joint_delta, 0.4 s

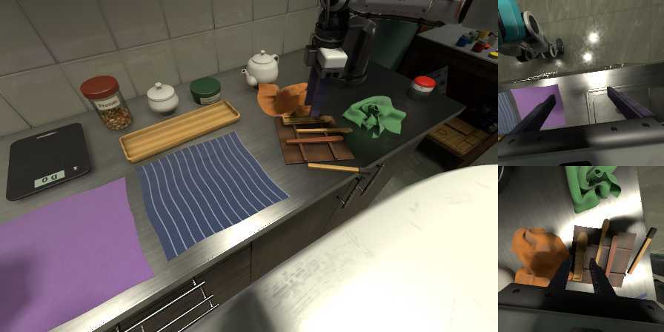R joints 116 63 -123 79 -77 83 -51, 488 -468 975, 0 0 -100, -89 46 0, 42. L joints 16 121 2 108 125 -98 17, 312 435 1160, 0 0 -100, 0 100 0, 128. Torso joints 382. Base. Head -32 50. Camera 135 -41 1347, 54 -34 -77, -53 -85 0

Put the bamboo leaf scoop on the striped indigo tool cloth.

R494500499500498493500500 B500500500 E501500
